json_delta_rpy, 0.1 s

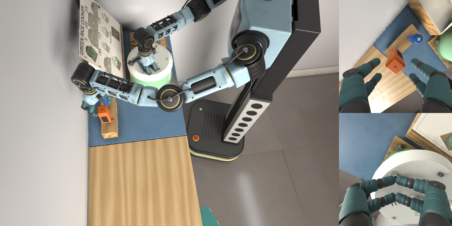R 471 83 952, 0 -1 -100, 75 -66 1, 0, tips 19 -7 110, 19 8 110, -19 6 109, -19 -6 108. L 604 360 1035, 0 0 -100, -44 -90 0, 62, tips 19 39 131, 19 -39 131, -19 -39 131, -19 39 131. Base. Camera 237 772 1971, 7 -42 -90, -98 -20 2

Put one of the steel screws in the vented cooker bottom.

{"right": {"position": {"x": 0.5, "y": 0.4, "z": -0.8}}}
